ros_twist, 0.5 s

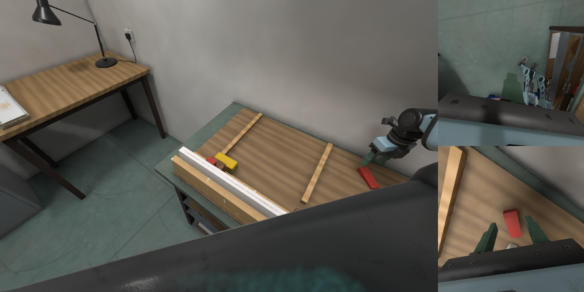R 347 -693 880, 1 0 -100, -14 -99 0, 58. L 286 482 1092, -11 -4 -99, 30 -95 0, 0. Base. Head -14 49. Camera 106 -19 1427, 64 -16 -75, -25 -97 0

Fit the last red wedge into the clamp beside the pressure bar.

right_twist: {linear: {x: -0.001, y: 0.002, z: -0.086}, angular: {x: 0.00, y: 0.01, z: 0.00}}
right_gripper: {position: 0.058}
left_twist: {linear: {x: 0.000, y: 0.000, z: 0.000}, angular: {x: 0.00, y: 0.00, z: 0.00}}
left_gripper: {position: 0.000}
cmd_vel: {linear: {x: 0.000, y: 0.000}, angular: {z: 0.000}}
head: {pan: 0.00, tilt: 0.00}
